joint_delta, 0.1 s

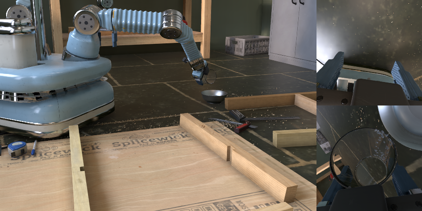R joints 65 71 44 75 71 3 -48, 670 -496 125, 82 10 -56, -57 15 -81, 75. L joints -47 41 -22 108 -5 43 33, 451 -9 305, 0 0 -100, 0 -100 0, 94. Torso joints 16. Camera -1192 -1176 523, 85 44 -28, 46 -89 -1

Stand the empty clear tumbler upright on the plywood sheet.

R459450433526479492502490
